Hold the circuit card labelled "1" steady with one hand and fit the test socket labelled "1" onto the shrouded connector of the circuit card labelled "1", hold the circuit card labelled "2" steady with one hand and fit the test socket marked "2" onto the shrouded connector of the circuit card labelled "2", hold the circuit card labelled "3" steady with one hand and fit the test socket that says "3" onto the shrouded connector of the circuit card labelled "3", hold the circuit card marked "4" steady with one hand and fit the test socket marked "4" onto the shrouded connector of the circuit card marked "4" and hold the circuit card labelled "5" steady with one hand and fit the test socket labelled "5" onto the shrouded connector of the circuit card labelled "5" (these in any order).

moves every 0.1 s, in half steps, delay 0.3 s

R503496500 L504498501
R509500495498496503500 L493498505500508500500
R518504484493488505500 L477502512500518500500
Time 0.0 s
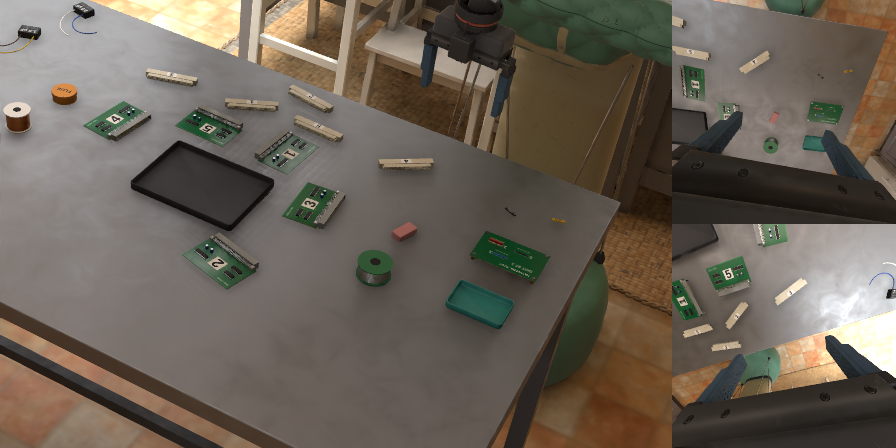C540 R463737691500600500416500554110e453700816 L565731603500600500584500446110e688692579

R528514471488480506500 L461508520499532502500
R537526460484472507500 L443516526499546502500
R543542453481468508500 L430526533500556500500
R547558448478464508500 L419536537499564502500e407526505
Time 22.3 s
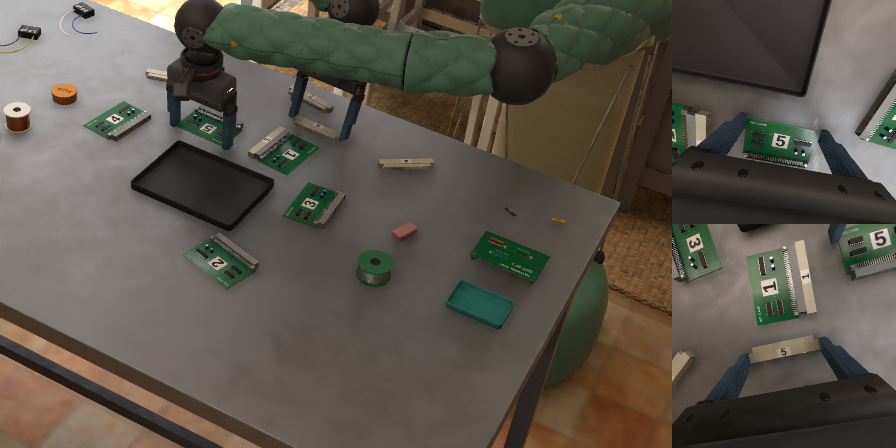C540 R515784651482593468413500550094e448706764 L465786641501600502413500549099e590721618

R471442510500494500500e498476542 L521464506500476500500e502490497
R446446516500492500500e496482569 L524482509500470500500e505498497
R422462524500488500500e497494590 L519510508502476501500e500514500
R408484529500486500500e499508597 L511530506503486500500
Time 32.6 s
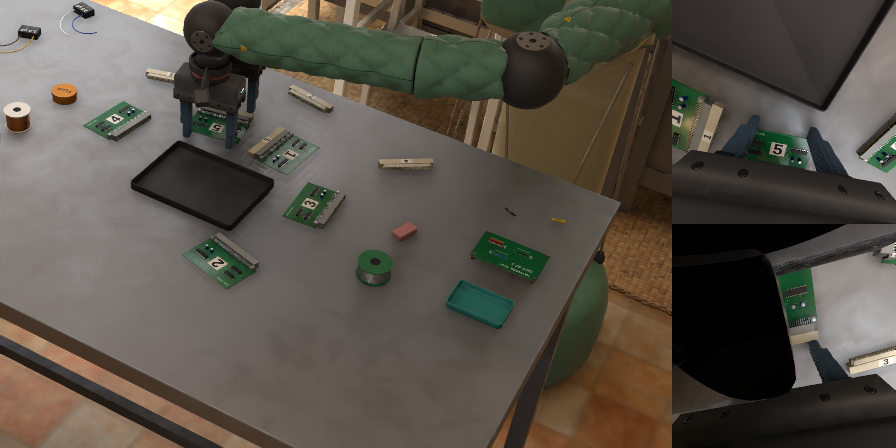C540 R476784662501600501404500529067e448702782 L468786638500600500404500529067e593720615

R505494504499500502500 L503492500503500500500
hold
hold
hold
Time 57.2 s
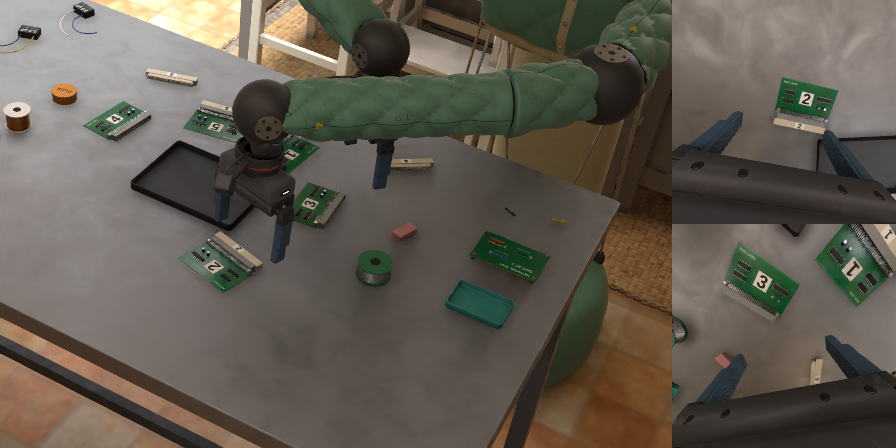C540 R530772609501600500476500597110e466687714 L490771559495600494427500568110e616711597

R463516473499548502500
R473526479500536500500
R486528489500522500500e508522481
R495522496499510502500
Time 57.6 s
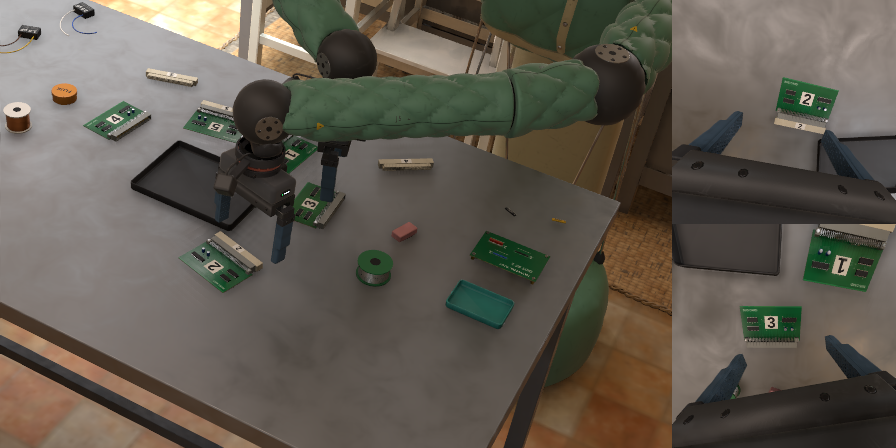C540 R519773600500600500526500597110e466689712 L490771559495600494427500568110e617711596

R501508498
R504500501 L503496502
hold
hold
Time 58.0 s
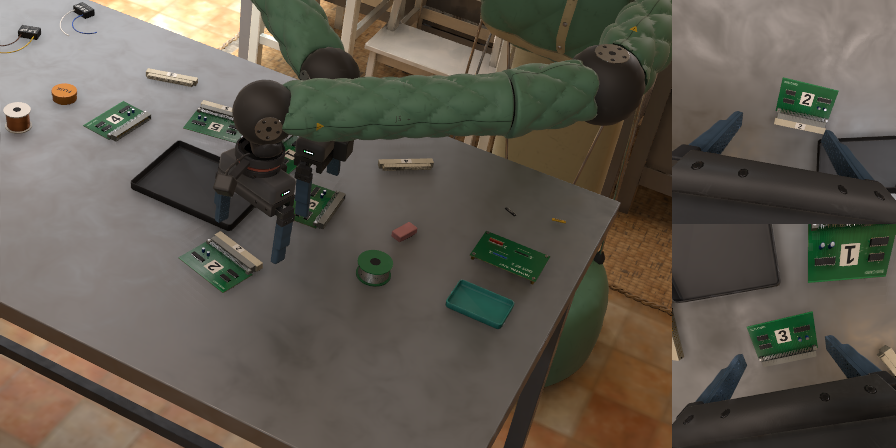C540 R516779598500600500540500592110e467690711 L491771559495600494427500568110e617711596

hold
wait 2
R502496501 L504496501
L507496501
hold
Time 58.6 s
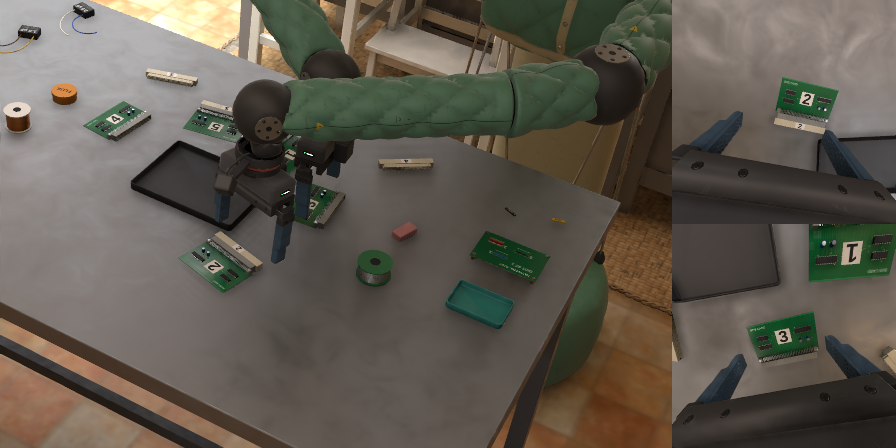C540 R516779598500600500539500592110e467691711 L490771559495600494427500568110e617711596

hold
hold
R503508502
R505520504500498500500
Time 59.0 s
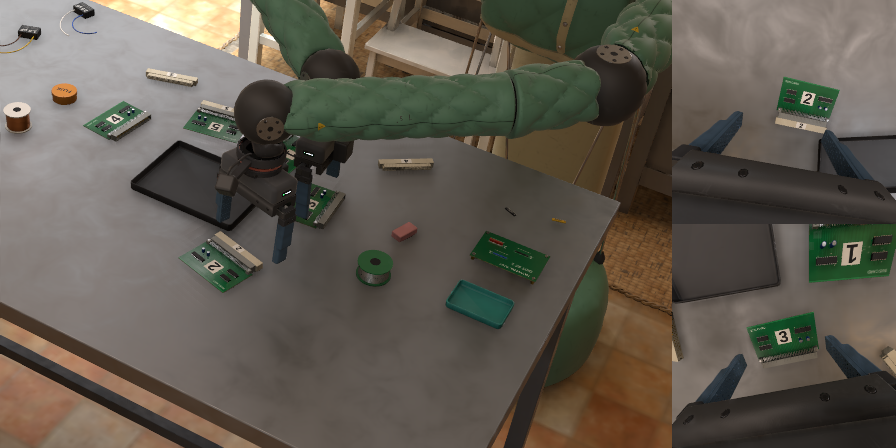C540 R516779598500600500539500592110e467691711 L491771559495600494427500568110e617711596

R506526502
R504524501
R503518502
R503508502
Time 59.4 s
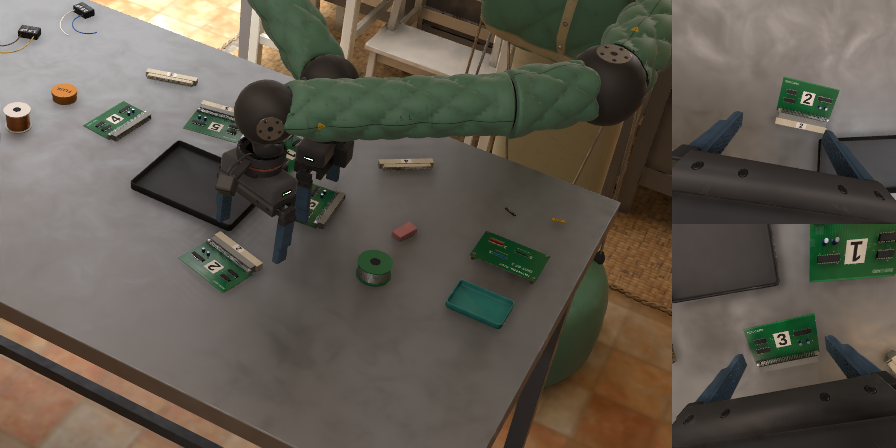C540 R516783598500600500539500592110e467693711 L491771559495600494427500568110e617711596

hold
R503498500
hold
hold
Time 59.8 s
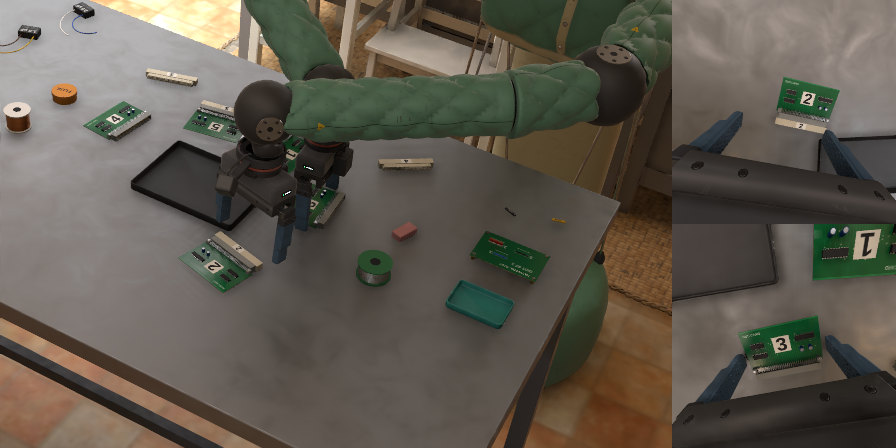C540 R516786599500600500538500592110e467694711 L491771559495600494427500568110e617711596

R502498501500500500470
hold
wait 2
R504494501
R504476501
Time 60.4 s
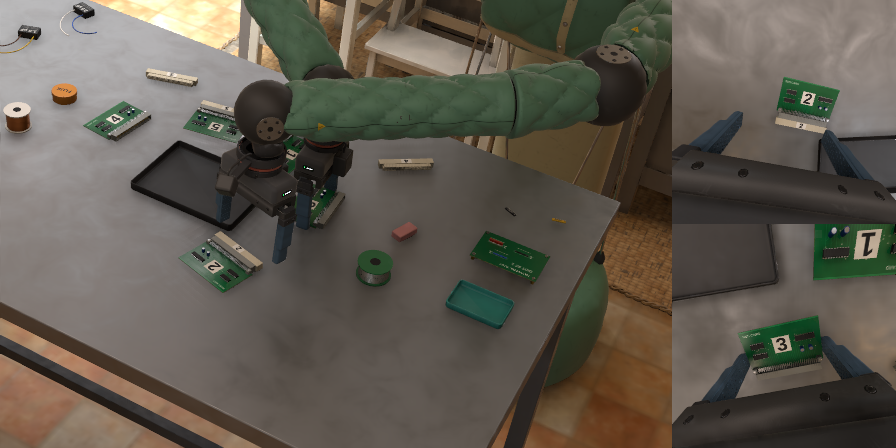C540 R516786599500600500538500592099e467694710 L491771559495600494427500568110e617711596

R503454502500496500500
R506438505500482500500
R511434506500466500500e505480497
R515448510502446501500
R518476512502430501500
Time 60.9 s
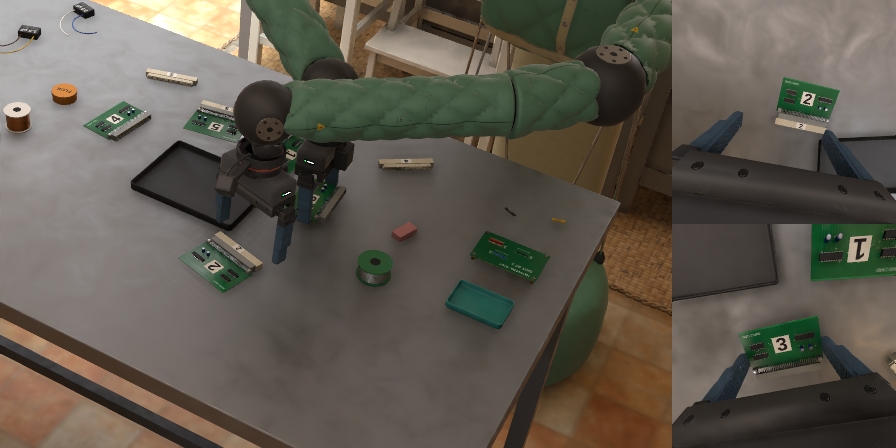C540 R516780599500600500536500593099e466691712 L491771559495600494427500568110e617711596

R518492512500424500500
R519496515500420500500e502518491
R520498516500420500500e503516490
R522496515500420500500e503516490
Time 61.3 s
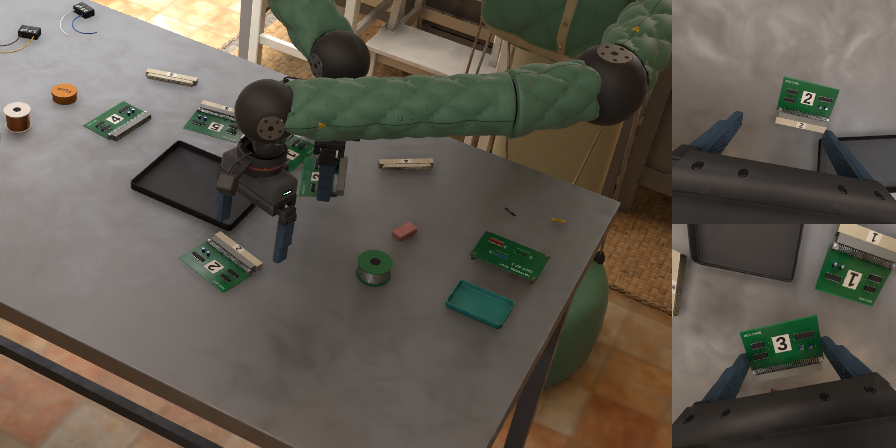C540 R519771601500600500492500600099e466689713 L491771559495600494427500568110e617711596

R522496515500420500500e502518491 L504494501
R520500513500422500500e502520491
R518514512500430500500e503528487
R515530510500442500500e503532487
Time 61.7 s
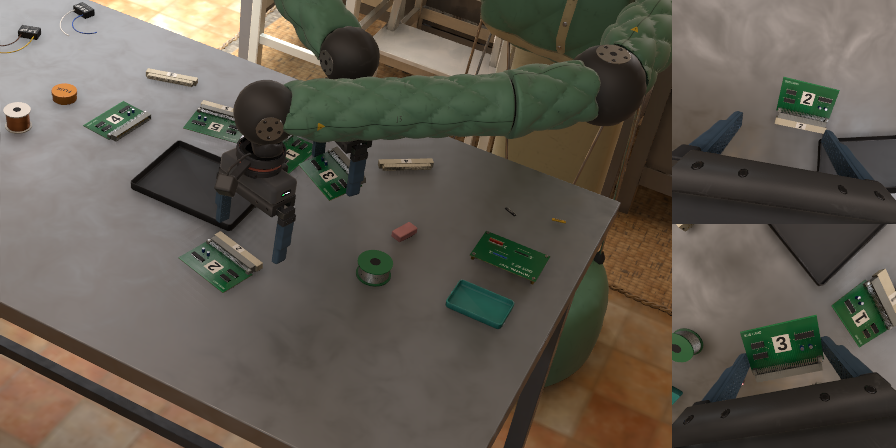C540 R523771604500600500435500576099e465690714 L491771559495600494427500568110e617711596

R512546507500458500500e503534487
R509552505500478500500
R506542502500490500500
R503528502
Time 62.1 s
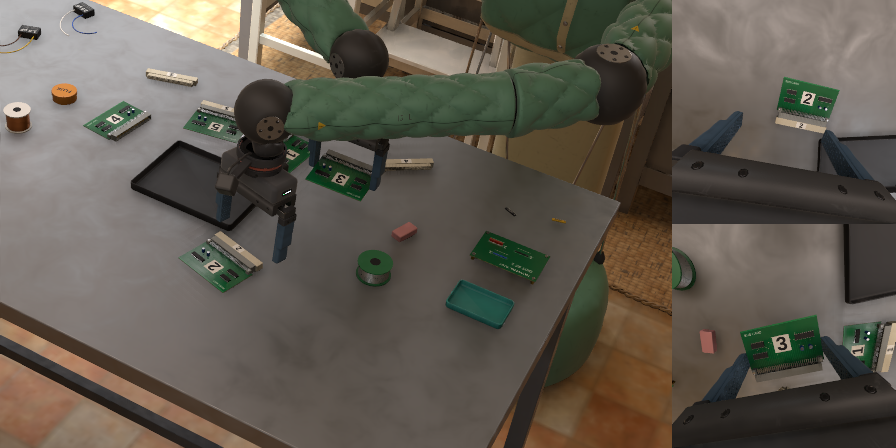C540 R526776606500600500407500537099e465694714 L491771559495600494427500568110e617711596

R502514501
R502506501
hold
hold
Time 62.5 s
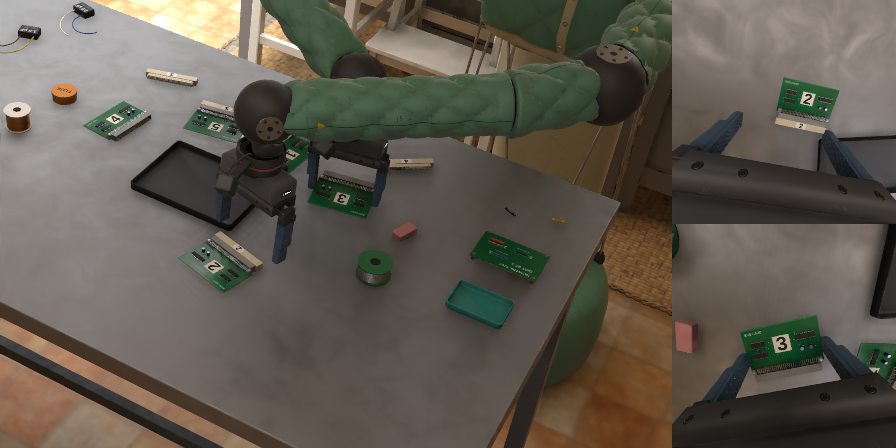C540 R527785607500600499405500530099e465697713 L491771559495600494427500568110e617711596

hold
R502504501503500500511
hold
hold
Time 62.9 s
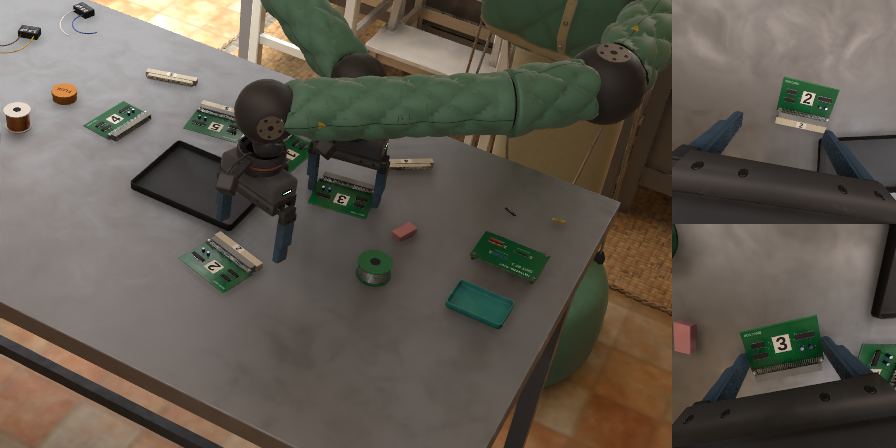C540 R527785607500600499405500530099e465698713 L491771559495600494427500568110e617711596

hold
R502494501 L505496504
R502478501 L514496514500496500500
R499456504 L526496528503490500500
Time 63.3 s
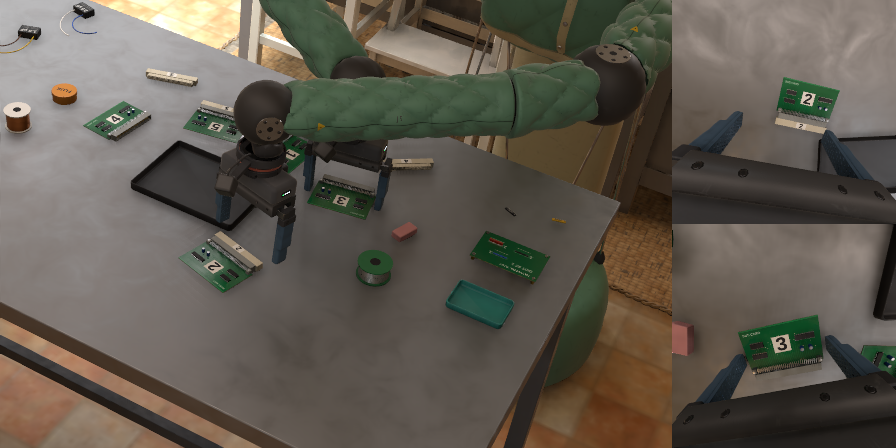C540 R527786607500600500404500529110e465698712 L491771559495600494427500568110e617711596

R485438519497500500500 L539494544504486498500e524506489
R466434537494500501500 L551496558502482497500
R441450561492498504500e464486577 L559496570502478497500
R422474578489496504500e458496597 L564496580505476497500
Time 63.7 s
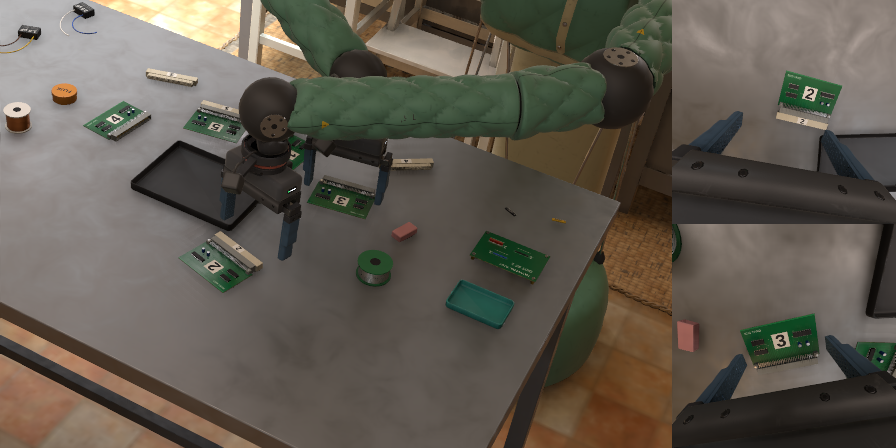C540 R526780607500600500404500530110e464694716 L494771563496600495424500565110e623710593

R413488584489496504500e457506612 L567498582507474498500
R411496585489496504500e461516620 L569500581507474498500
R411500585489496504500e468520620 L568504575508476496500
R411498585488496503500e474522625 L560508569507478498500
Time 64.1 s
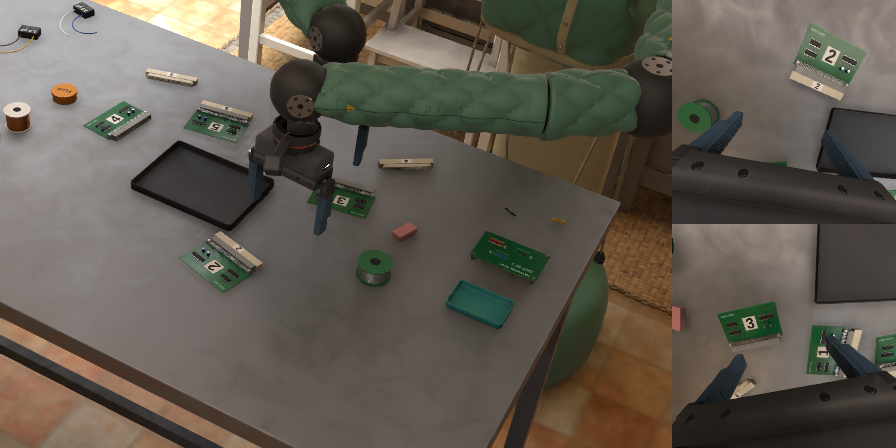C540 R509771624498600491404500527110e454691739 L509771581499600497413500549110e637710587

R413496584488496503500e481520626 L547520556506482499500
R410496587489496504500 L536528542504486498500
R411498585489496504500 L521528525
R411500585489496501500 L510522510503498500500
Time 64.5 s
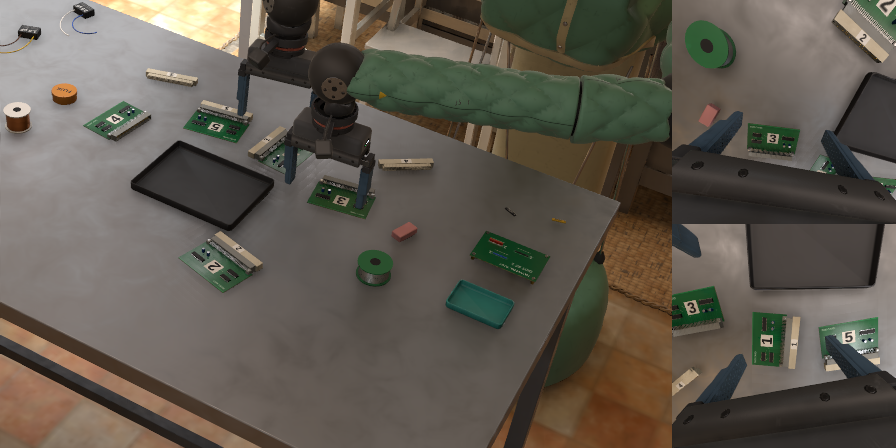C540 R491771640496598483403500525110e448695770 L521772594500600500406500535110e648712583

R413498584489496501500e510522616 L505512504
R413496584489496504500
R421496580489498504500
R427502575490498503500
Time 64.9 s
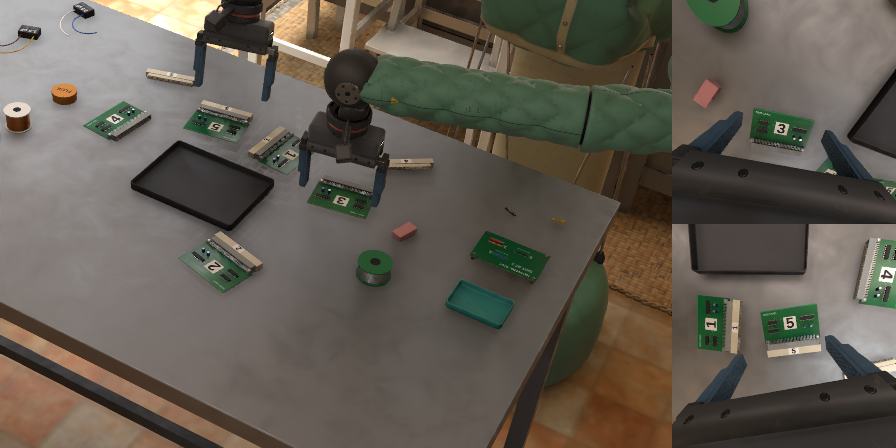C540 R471772659495596474402501521110e449700800 L524778599500600502405500530110e650716583

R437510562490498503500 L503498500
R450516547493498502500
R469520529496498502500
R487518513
